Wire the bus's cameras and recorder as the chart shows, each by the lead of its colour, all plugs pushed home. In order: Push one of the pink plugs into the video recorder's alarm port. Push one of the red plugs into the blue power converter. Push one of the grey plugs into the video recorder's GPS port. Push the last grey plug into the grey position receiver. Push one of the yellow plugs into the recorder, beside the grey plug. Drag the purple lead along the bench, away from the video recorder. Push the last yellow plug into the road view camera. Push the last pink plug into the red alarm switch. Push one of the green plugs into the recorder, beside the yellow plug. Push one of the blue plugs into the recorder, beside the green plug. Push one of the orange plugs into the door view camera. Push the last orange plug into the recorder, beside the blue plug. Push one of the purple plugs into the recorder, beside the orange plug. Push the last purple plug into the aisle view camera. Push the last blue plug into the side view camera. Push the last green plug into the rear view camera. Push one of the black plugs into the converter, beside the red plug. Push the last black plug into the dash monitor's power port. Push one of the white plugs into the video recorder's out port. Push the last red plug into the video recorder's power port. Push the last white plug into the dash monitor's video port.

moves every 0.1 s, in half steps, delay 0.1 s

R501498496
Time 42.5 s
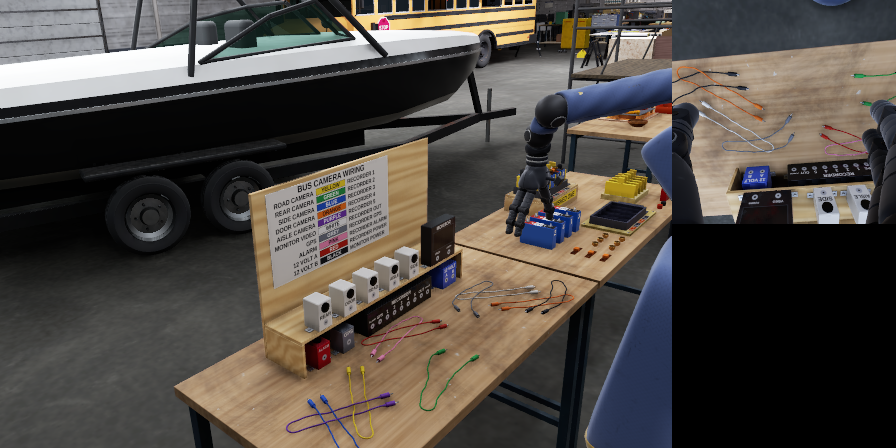C520 R638652659500600500421500438152t500408677i515590678m485590678e745547640

hold
hold
R499496496
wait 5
Rt500501500i500499500m500499500
Rt500509500i500491500m500491500
Rt500512500i500488500m500488500
Rt500511499i500489499m500489499
Rt500508499i500490499m500490499
Rt500506500i500489500m500489500
Rt500506500i500488500m500488500
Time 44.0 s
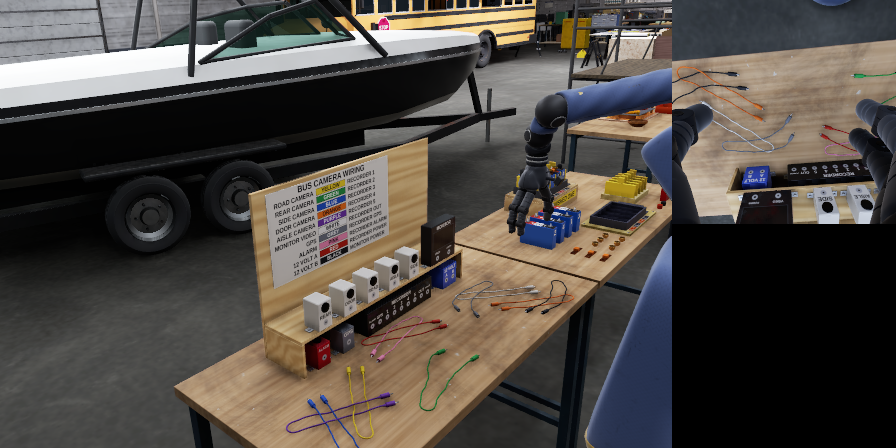C520 R638652659500600500421500438127t500424676i515573678m485573678e745547640

Rt500506500i500488500m500488500
Rt500507500i500488500m500488500
R499494496t500508500i500488500m500488500
R499492494t500509500i500488500m500488500
Rt500509500i500488497m500488497
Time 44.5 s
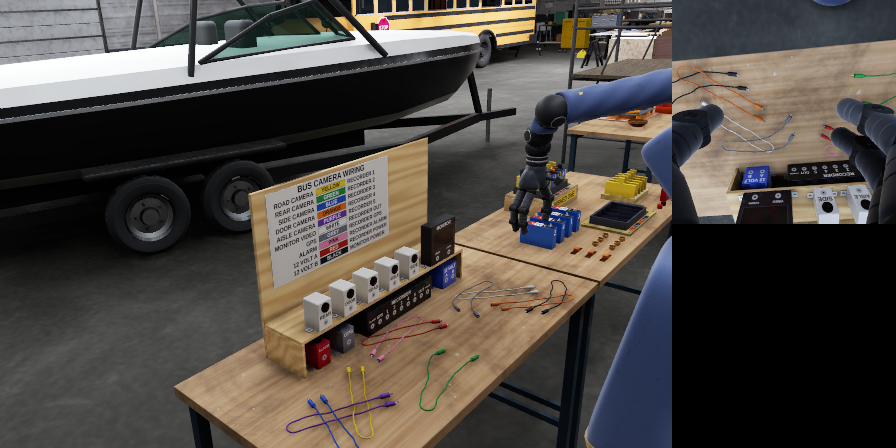C520 R638652659500600500421500438097t500434677i515554678m485554678e745547640

Rt500509500i500488491m500488491
Rt500510500i500487484m500487484
Rt500510500i500488486m500488486
Rt500511494i500489491m500489491
Rt500512488i500490497m500490497
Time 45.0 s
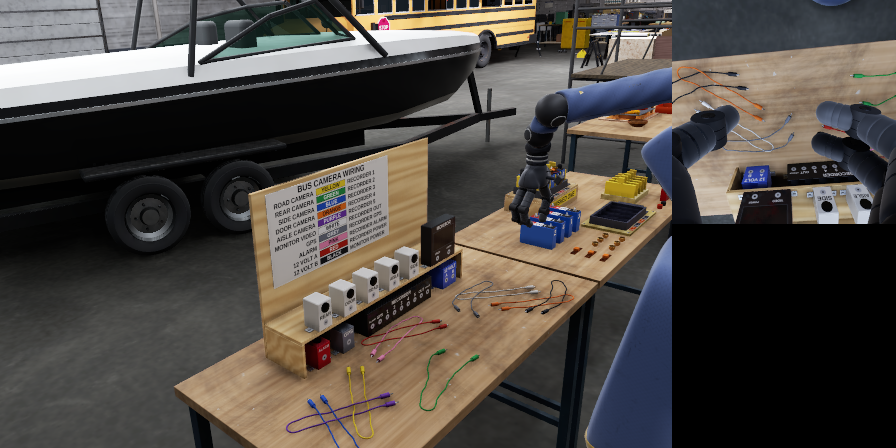C520 R638652658500600500421500438061t500450676i515533662m485533662e745547639

R499490496t500512484i500494499m500494499e501498504
R499480496t500512488i500495500m500495500e501488504
R499468496t500509493i500495500m500495500e501476504
R501460496t500507498e504466503
R501450496t500505500e504460501
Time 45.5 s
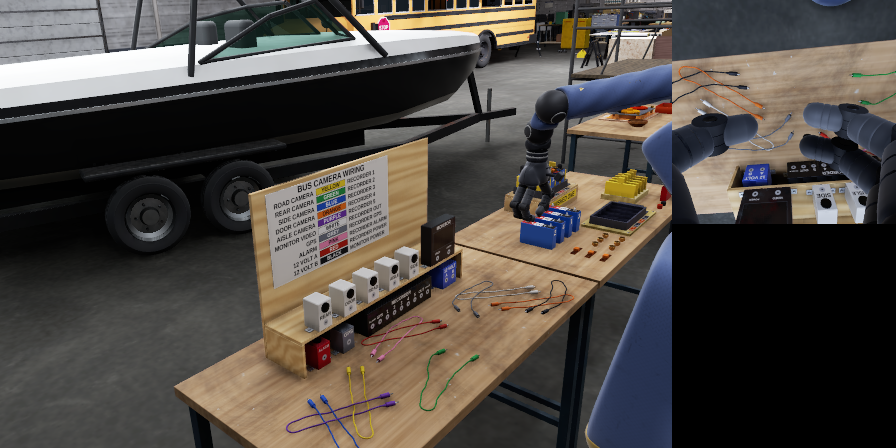C520 R638647658500600500421500438032t500469658i515523660m485523660e745542639

R501444496t500505500e502456498
R499446496e502458500
R499452496t500505498i500497499m500497499e502460502
R499456496t500507497i500494498m500494498e501462504
R500454498t500501500i500499500m500499500e501462504
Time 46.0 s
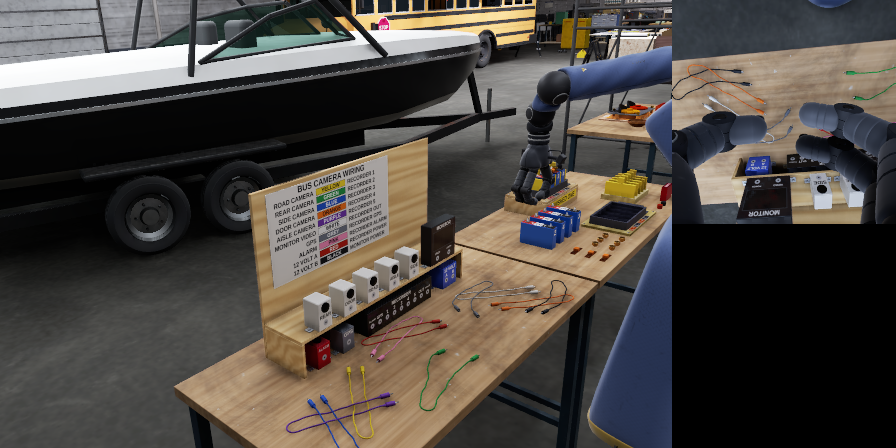C520 R638634658500600500421500438019t500477657i515519659m485519659e745530639

R500456498t500500502i500502501m500502501e501462504
R499456496e501462504
R499452496i500502501m500502501e502460502
R499454496e502462502
R501458496i500501500m500501500e501466504
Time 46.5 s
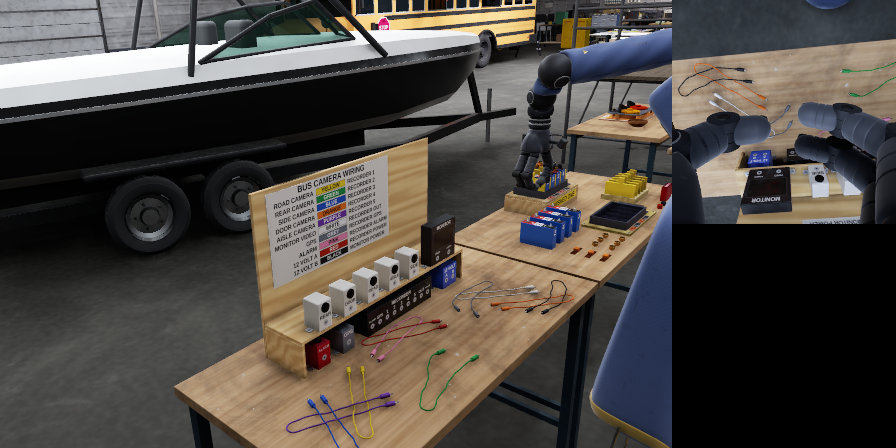C520 R638623658500600500421500438021t500477659i515521660m485521660e745519639

R501456496e501464504
R499454496e501462504
R499456496e501462504
R499456496e501462504
R501456496e503462505
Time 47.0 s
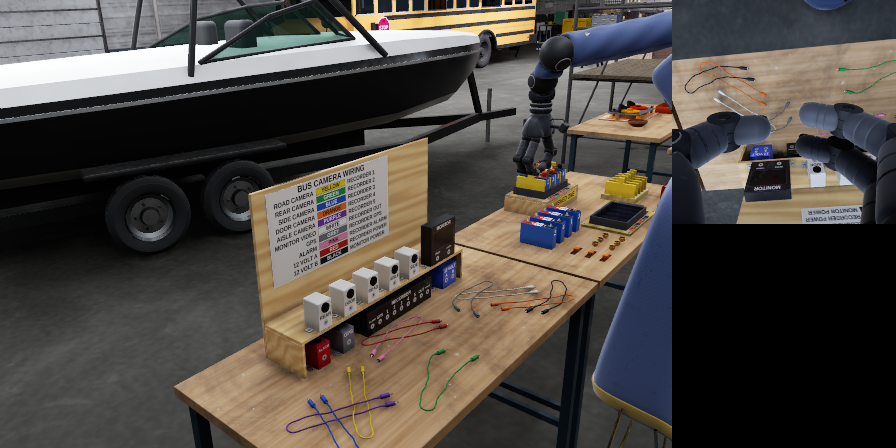C520 R638613658500600500421500438022t500477659i515521660m485521660e745508639

R499454496e503460505
R499452496e502458502
R499454496e502460502
R501460494e503466507
R501472496e502474510
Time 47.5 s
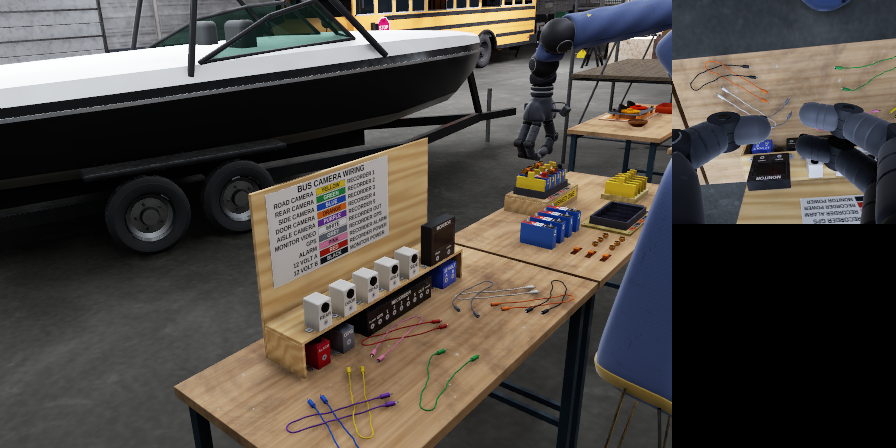C520 R638601658500600500421500438022t500477659i515521660m485521660e745497639

R501484496e503486509
R499494496
hold
hold
hold
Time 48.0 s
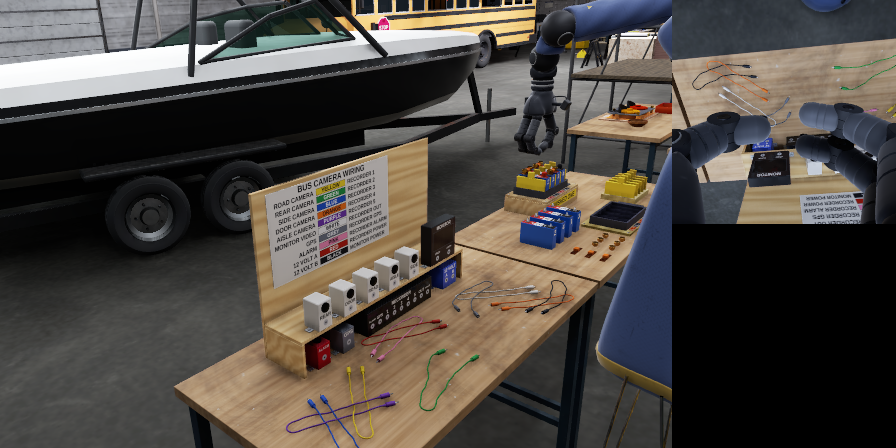C520 R638599658500600500421500438022t500477659i515521660m485521660e745494640

hold
B499499503
R501496496 B497497512
B494495525
B491492538
B488489550
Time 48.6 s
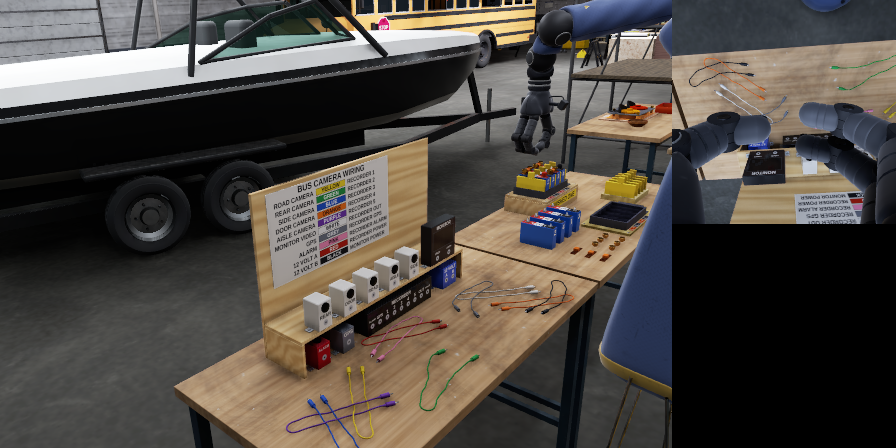C520 R632599656500600500424500435022t500477659i515521660m485521660e738494643

B485486560
B483485568
B482483575
B482482578
B482482579
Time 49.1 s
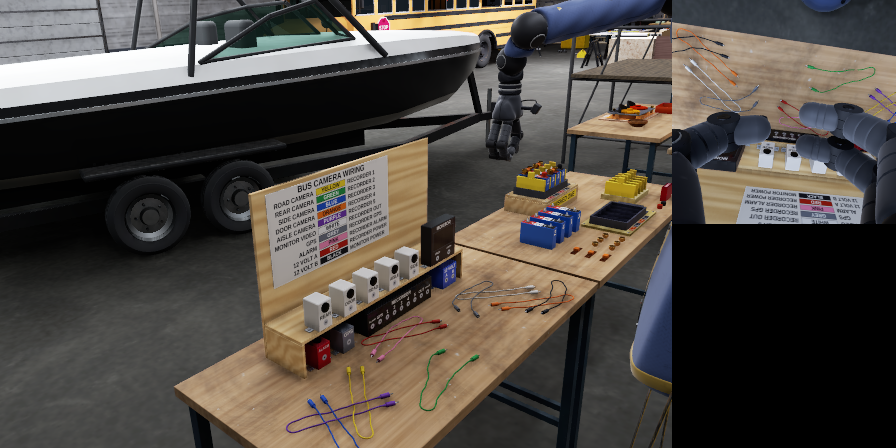C520 R605599640500600500442500419022t500477659i515521660m485521660e710494653

B482483578
B483483574
B483484569
B485486561
B488489550
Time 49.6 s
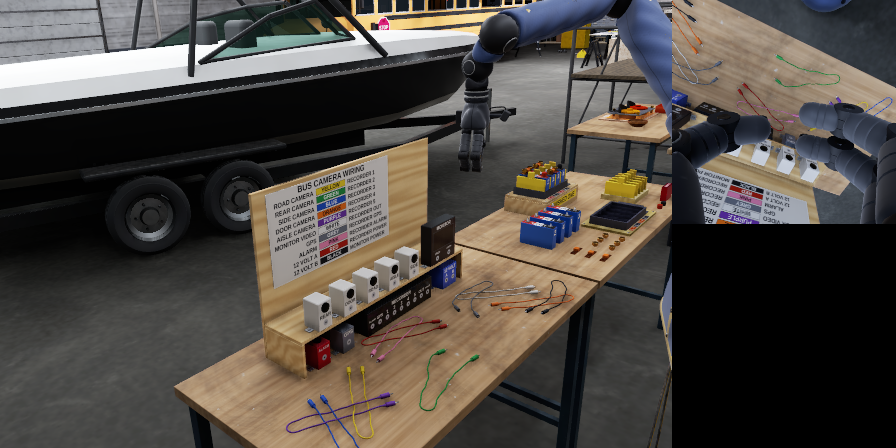C520 R580599616500600500465500406022t500477659i515521660m485521660e679494656

B491492538
B494495525
B497498512
hold
hold
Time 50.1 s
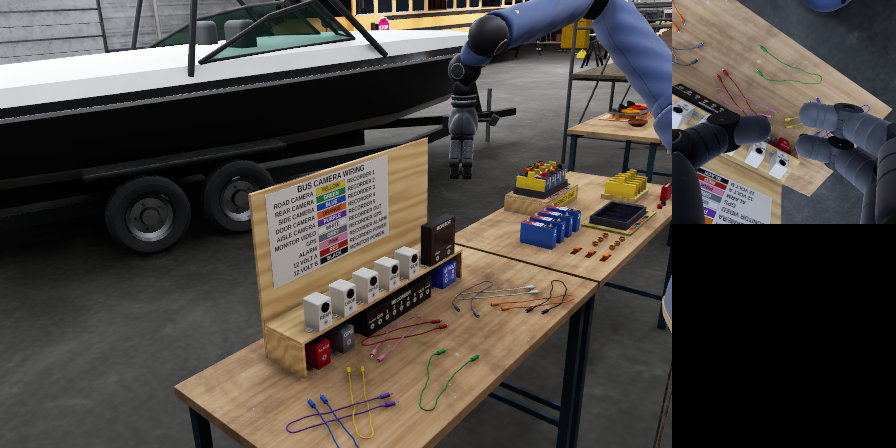C520 R572599605500600500475500403022t500477659i515522660m485522660e669494655

hold
hold
hold
R502496498
R504496501
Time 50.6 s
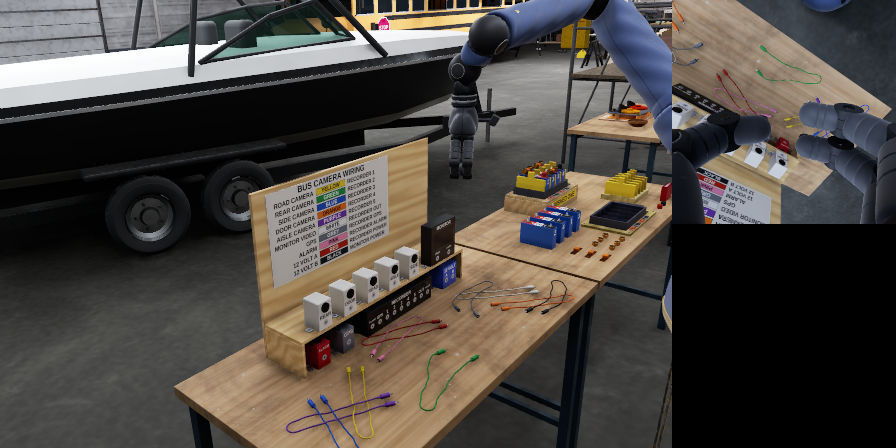C520 R572599605500600500475500403022t500477659i515522660m485522660e669494655

R504494503500502500500
R505494505500502502500
R507492507498502502500
R509492509498502502500e519504509
R506492511498504502500
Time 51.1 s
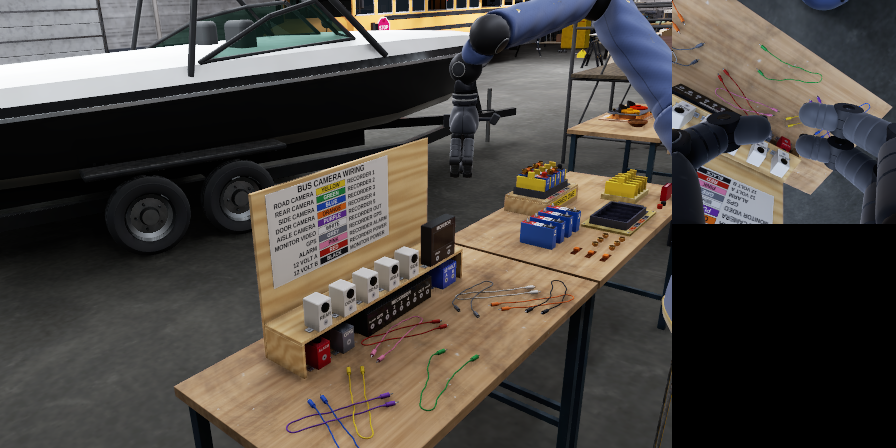C520 R573598607499600499473499404022t500477659i515522660m485522660e672495657

R506490511500504502500
R508490515500504502500
R510490518497504504500e527508512
R511490518497504504500e532508515
R513488518497506504500e530508515
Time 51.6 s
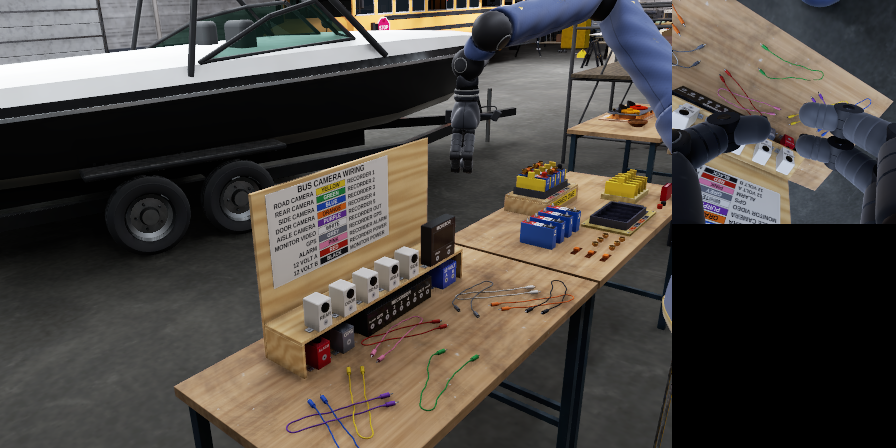C520 R575596612497600497470496405022t500477659i515522660m485522660e679495659

R513490520497506504500e530510515
R513490522495506503500e534512515
R515490522495504503500e536514517
R515488524495504503500e536516517
R517488525495506503500e538516518
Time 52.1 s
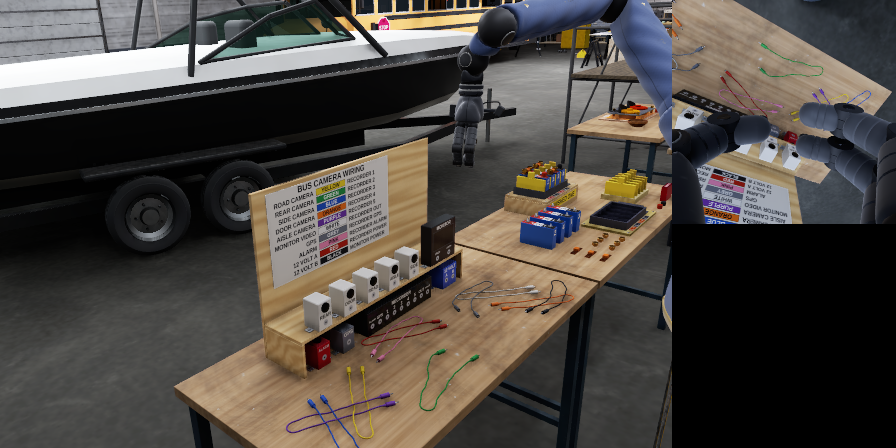C520 R578594619494600493466492406022t500477659i515522660m485522660e688498662

R517490525495508503500e540520518
R517490525495506505500e542520518
R518492527493506505500e544522519
R520490527493506505500e546522519
R520492527493506505500e545528521
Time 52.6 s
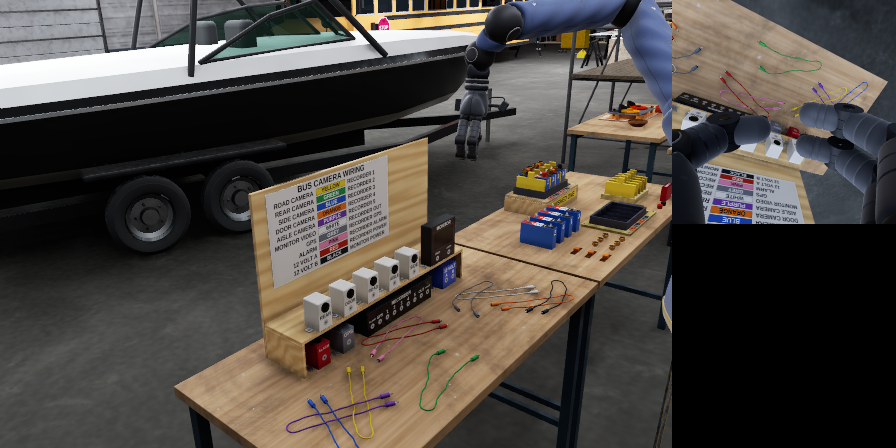C520 R582592626489599488461485409022t500477659i515522660m485522660e699502666

R520494527493506505500e543530521
R518496527493506505500e545532521
R520496525491506507500e545534521
R521498523491506507500e547536521
R521498523491506507500e545538521
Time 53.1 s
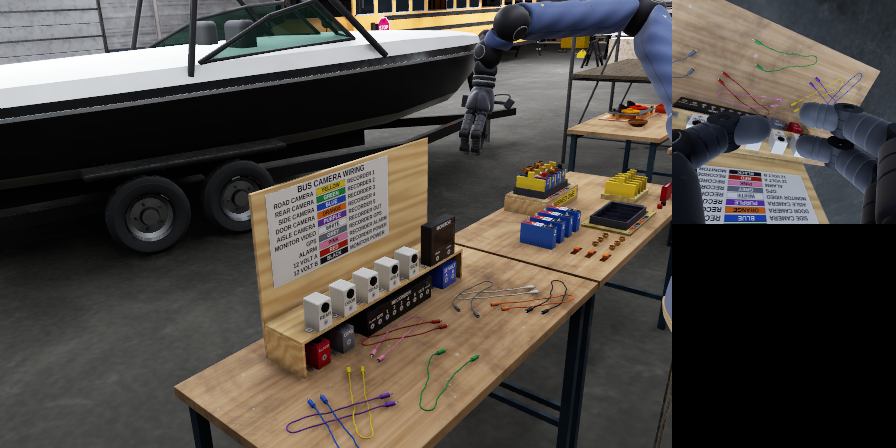C520 R586592634483597481457475413022t500477659i515522660m485522660e711510671

R519500523491506507500e543542521
R519502521489506506500e543546521
R517504521489504506500e541548520
R517506519489504506500e539550520
R516506517489504506500e539552520
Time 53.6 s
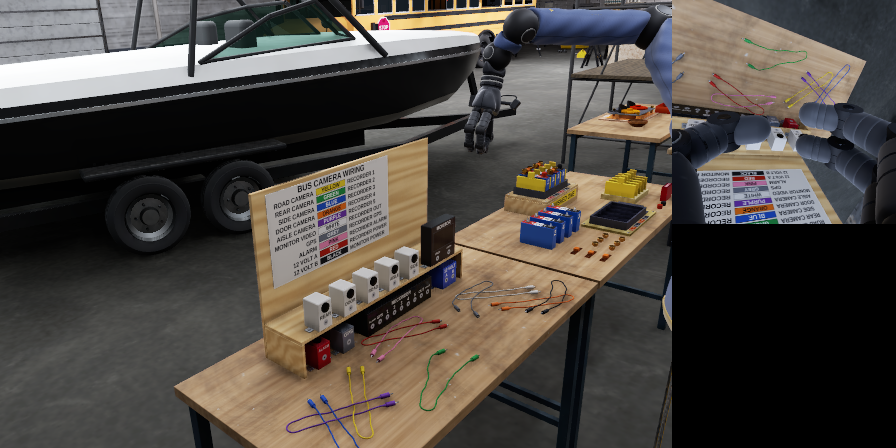C520 R590593640476593473455465418022t500477659i515522660m485522660e722520676

R516510515487504506500e537558522
R514512514487504506500e536556519
R512514512489504506500e534558519
R511516510489504506500e530560519
R509520509489504504500e525564520
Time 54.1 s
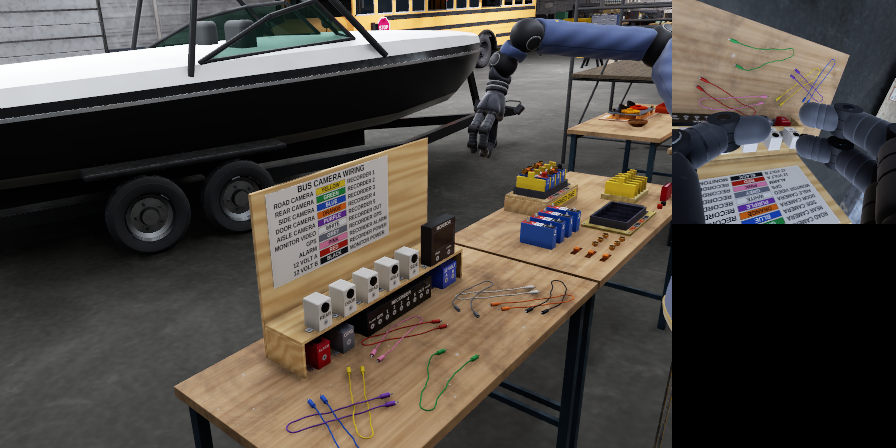C520 R594596645470588463455453424022t500477659i515522660m485522660e731535681

R509522509489504504500e522560515
R507526507490506502500e522560515
R507528507490506502500e518560515
R505532507490508501500e514558514
R505536507492508499500e512560514
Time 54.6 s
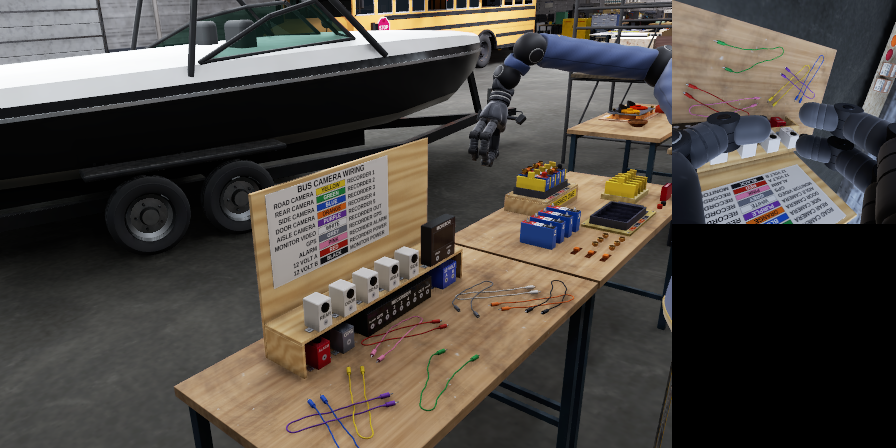C520 R595604648465583456453444432022t500477659i515522660m485522660e736549685

R504540503492508499500e508558511
R502542500492508497500
R500542500492508497500
R498542498492508497500e499554510
R497544493492508497500e497550508
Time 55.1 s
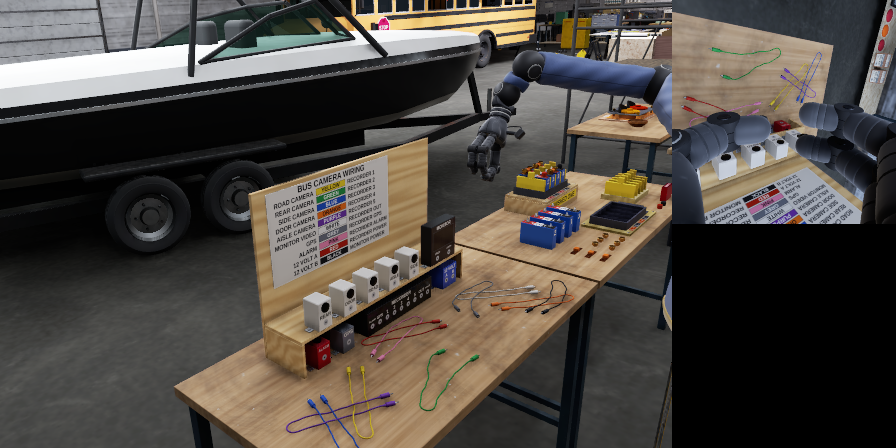C520 R595615649463580452447440440022t500477659i515522660m485522660e737563687

R495546491495506495500e493546509
R494546487495506495500e489544506
R490544482495506495500e487548508
R489544480495504495500e483544508
R487542478495502495500e479538507
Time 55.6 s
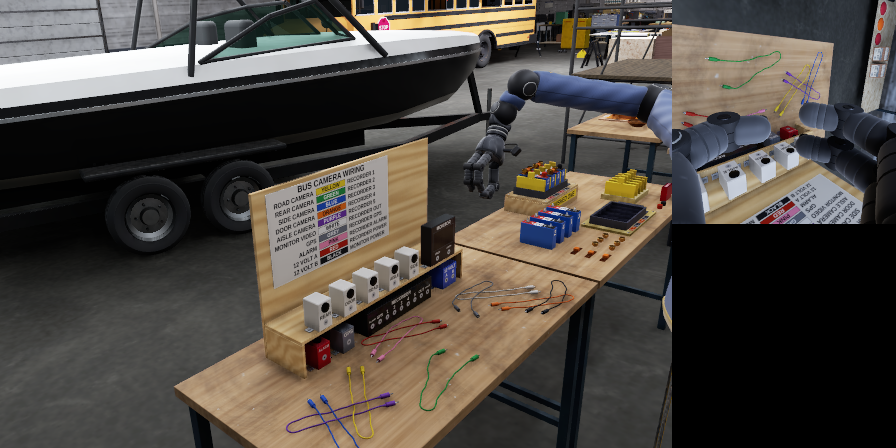C520 R593628647464578449441439447022t500477659i515522660m485522660e733576690

R485544476495502493500e476538509
R484540473495504493500
R484540469495502493500e477536507
R483538467497500495500e475530506
R481536465497500495500e471528506
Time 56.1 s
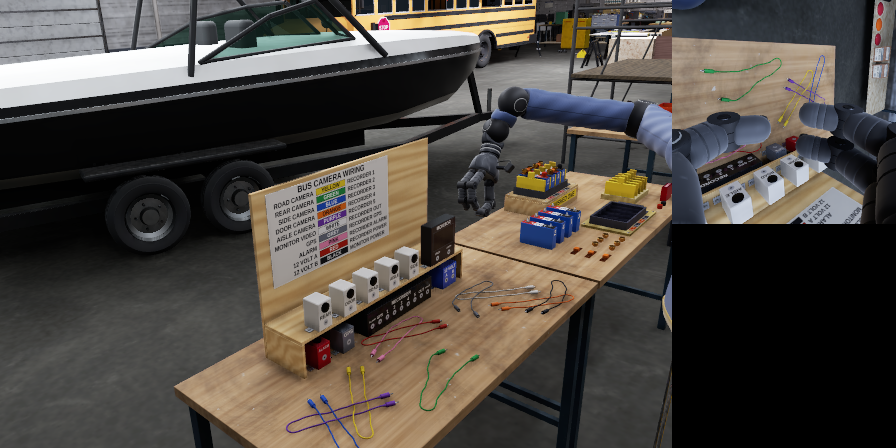C520 R589639640467577446437439452022t500477659i515522660m485522660e725587692

R481536463497500493500e467528505
R481534463499500494500e463524507
R480532459499498494500e459526504
R478532458499498494500e457522504
R478530458499498494500e459518502
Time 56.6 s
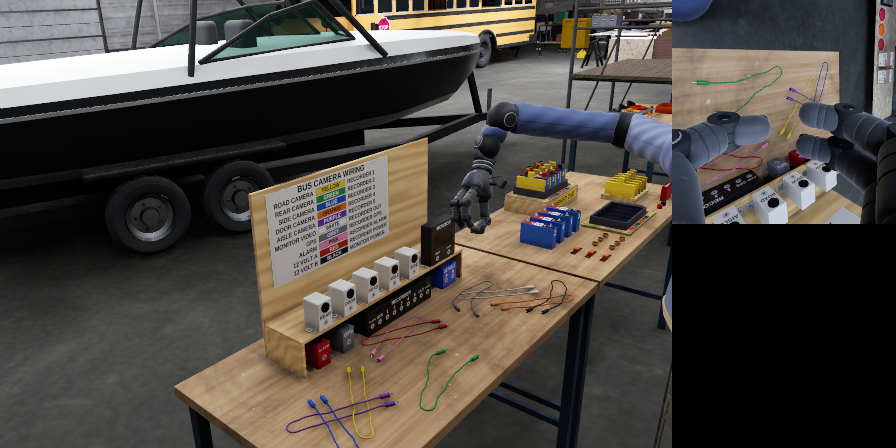C520 R584649631472578444434442452022t500477659i515522660m485522660e715594693

R480526459501498494500e459512502
R482526459503498494500e457512502
R482524459503498494500e455510501
R482524459503496494500e451508501
R482522461505496495500e454508499
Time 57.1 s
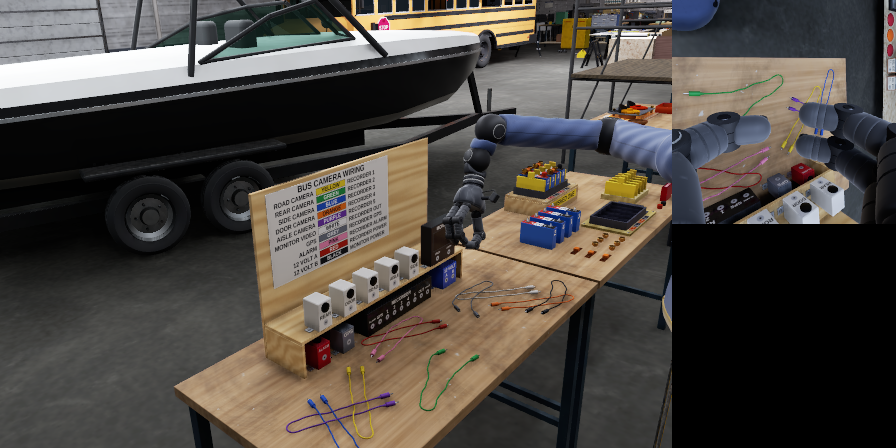C520 R578657621477580444432446450022t500477659i515522660m485522660e702597693

R483520463505496495500e454502499
R486518461505496493500e450496499
R485516463507496493500e454494497
R485514465507496495500e454494497
R487514468507496495500e458492496
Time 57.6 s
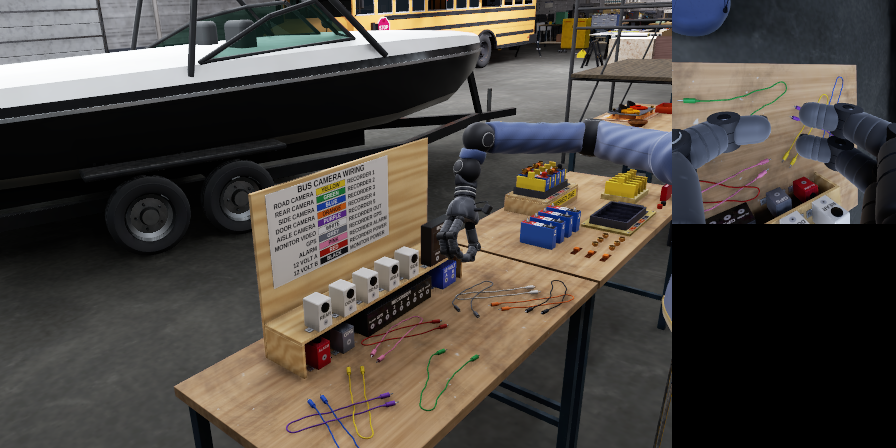C520 R573663612485584447431453445022t500477659i515522660m485522660e689596693

R488512470509498495500e458490496
R490514472509498495500e458486496
R490512472509496495500e454484495
R489510476511496496500e458476494
R491510478511496496500e456482494
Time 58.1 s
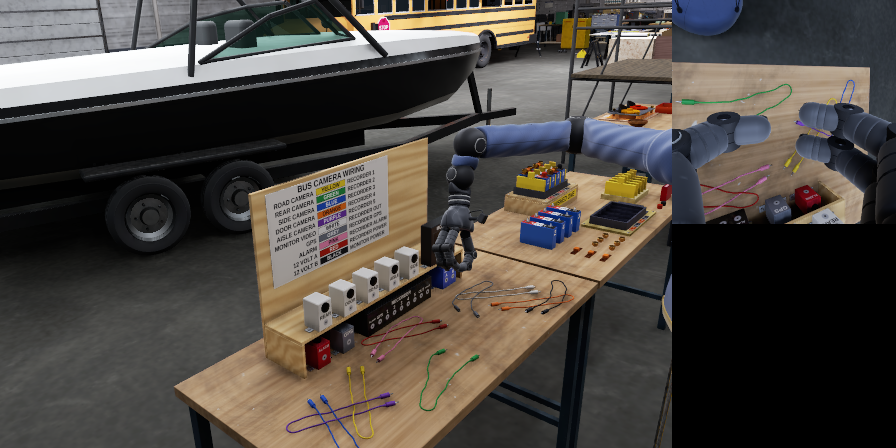C520 R570667606490587453431459440022t500477659i515522660m485522660e677592691

R492506483511498496500e465478493
R492506483511498496500e461478492
R494506485510498498500
R494506487510496498500e467474493
R495506491512498498500e469470493
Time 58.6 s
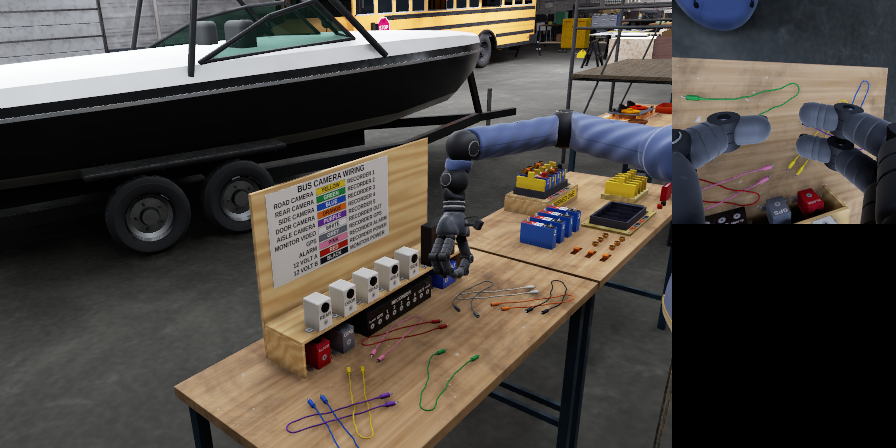C520 R568670603494592460431467435022t500477659i515522660m485522660e667587689

R493500493512498498500e469468493
R495500493510498498500e471470490
R496504497511498496500e471474492
R496498499512498498500e475470492
R498500500512500498500e475472490
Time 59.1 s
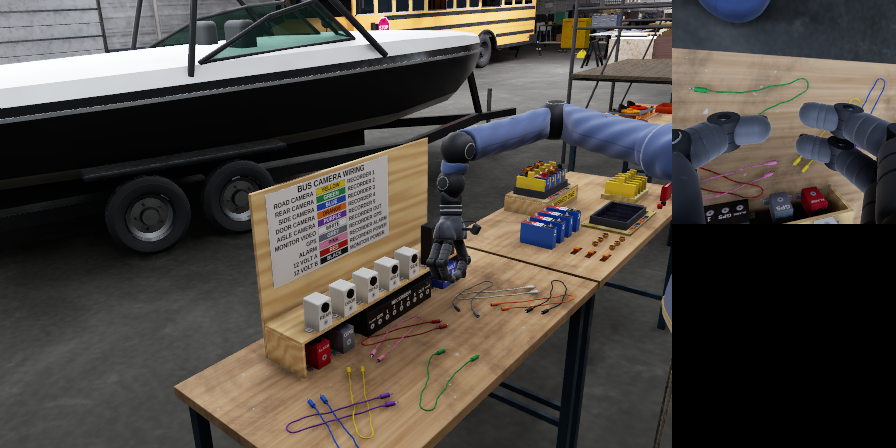C520 R566671602497595470432476431022t500477659i515522660m485522660e658578687

R498500500512500498500e479474493
R497496504512500498500e481470493
R499498506510498498500e481474491
R497496506510498499500e481470489
R499498506510500499500
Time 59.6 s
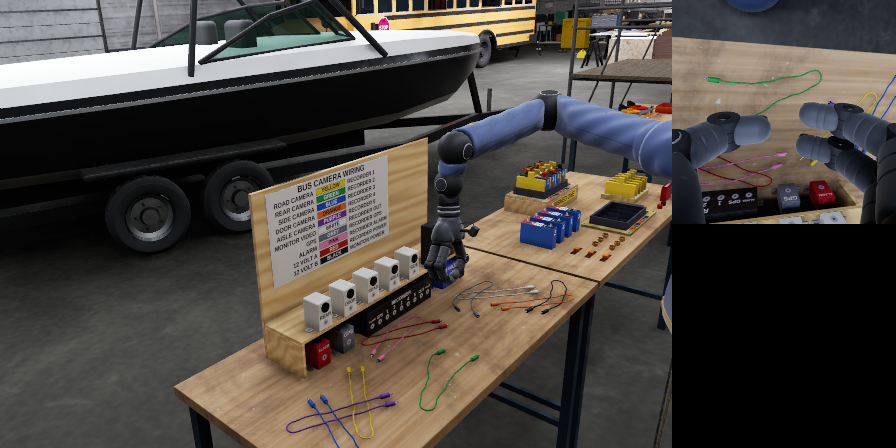C520 R565672604499598479432484429022t500477659i515522660m485522660e653570684

R499496506510500499500e487476492
R499494506510500499500
R499494508510500499500e485474490
R501496508510500499500e487474490
R499494508510500499500e489476492
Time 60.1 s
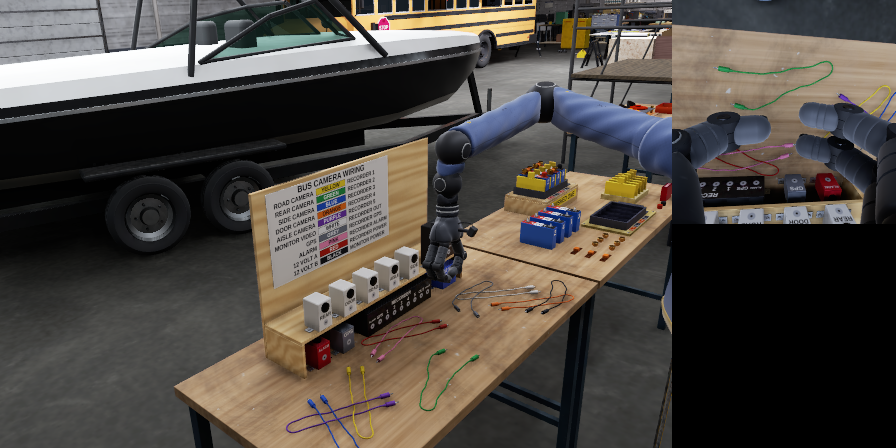C520 R565672607499599487432490427022t500477659i515522660m485522660e649563681

R501494506508500499500e489484492
R499492508508500499500e493484495
R501494508506500499500e493484493
R501494506506500499500e495486495
R499492504506502501500e497484495
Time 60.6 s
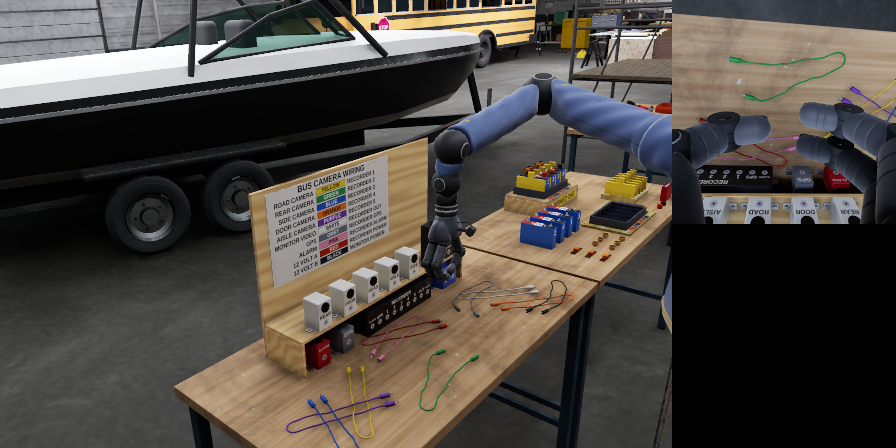C520 R564671610500600494432496427022t500477659i515522660m485522660e646558679

R501494504506502501500
R501494504506500499500
R501494504
R500496502504500501500e498492498
R502496502
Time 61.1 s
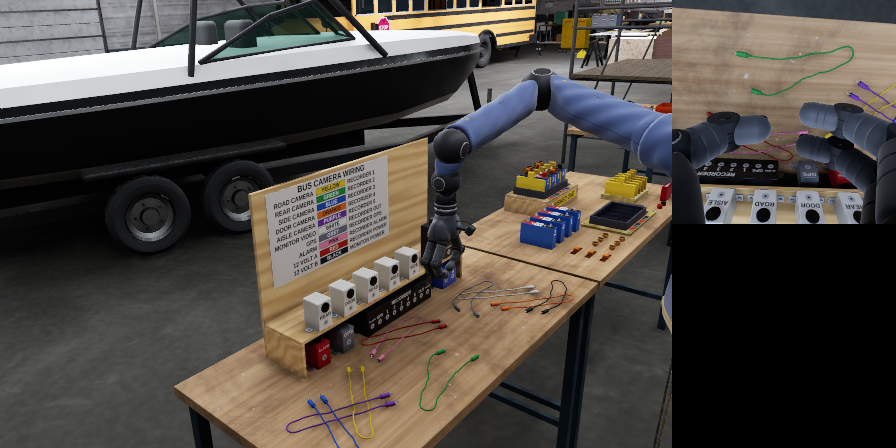C520 R564670612500600498431499427022t500477659i515522660m485522660e645555678

R502494500
R502496500502500500500
hold
hold
hold
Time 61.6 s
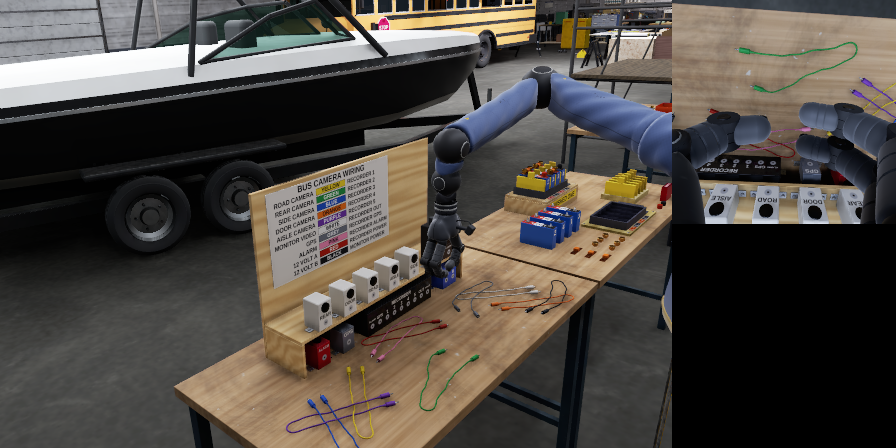C520 R564670613500600500431500427022t500477659i515522660m485522660e645555678

R488510498500488500500e489490492
R475526502502474502500e478492487
R459544506503456505500e470508487
R448554506501440506500e471524492
R442560510501430506500e469528491
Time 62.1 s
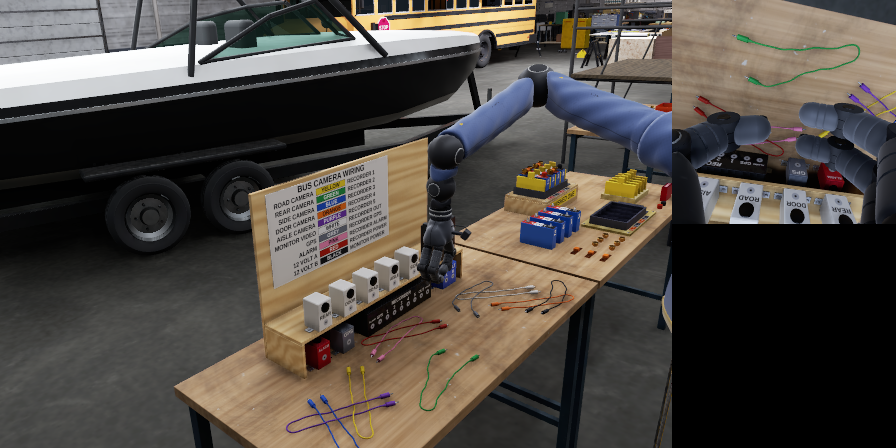C520 R558677614498600501450500414022t500477659i515522660m485522660e639555675

R444562512501426508500e471532492
R446558510501426510500e475528492
R446558510499426510500e475530492
R446558510497426508500e471532490
R446560510497426508500e470530487
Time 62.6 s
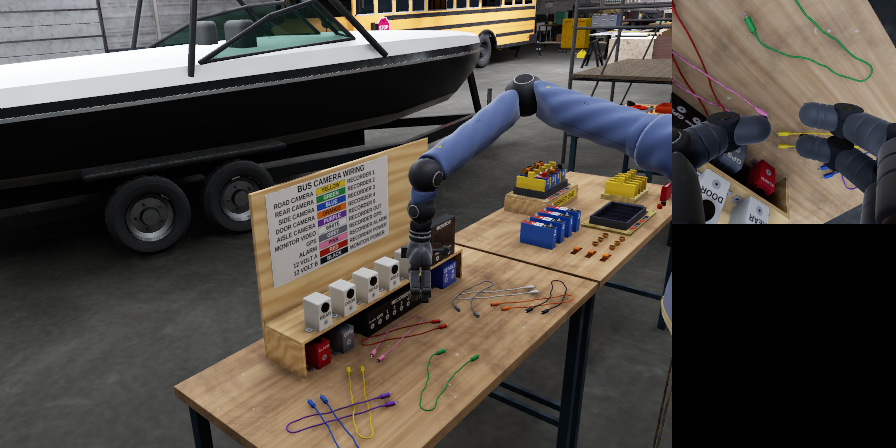C520 R542693617494600497513498401022t500477659i515522660m485522660e630561672

R444562510497426510500e471542490
R444564510495428509500
R446564510495436507500e462550482
R450560509495444505500e466562485
R467548505497462504500e473556488
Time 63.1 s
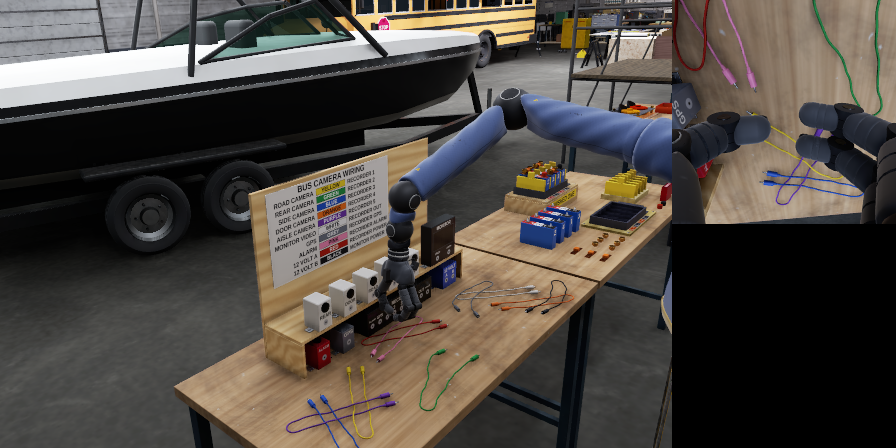C520 R528710621494599488569496428022t500477659i515522660m485522660e620572667

R481534503499480504500
R494514499
R500502498500498502500
R503496496
hold
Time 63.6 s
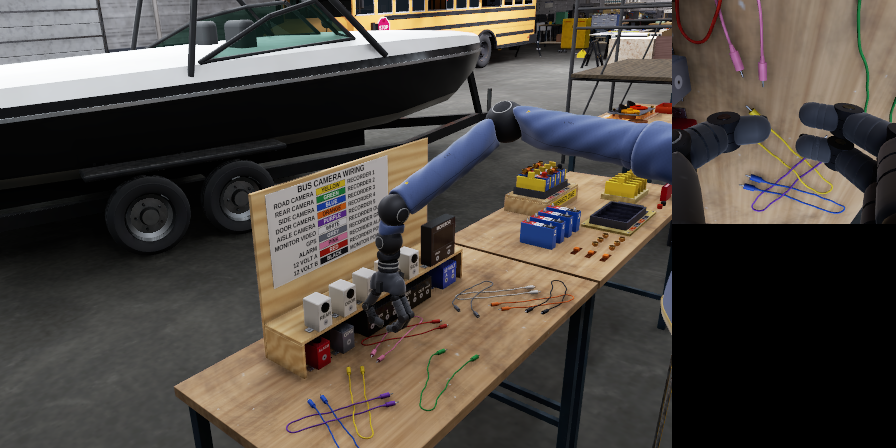C520 R524717621494599486579496438022t500477659i515522660m485522660e619576666

hold
hold
R500496498
R500496498
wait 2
R503512496502500500500
R505530497502500502500
